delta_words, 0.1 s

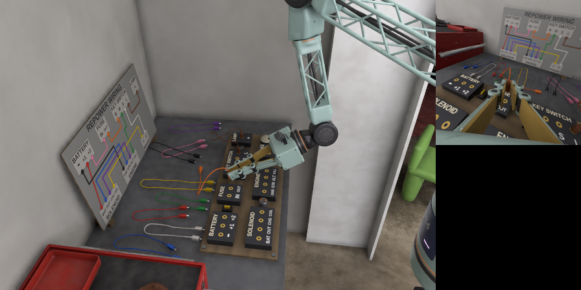R 9 909 1016, -90 42 -9, -11 -4 99, 13. Base. Camera 1027, -3 61 79, 100 6 0

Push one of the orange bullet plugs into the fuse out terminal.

R right 4 down 17 away 2 tipnear 3 cw 1 tipleft 8 close 13 B500500500
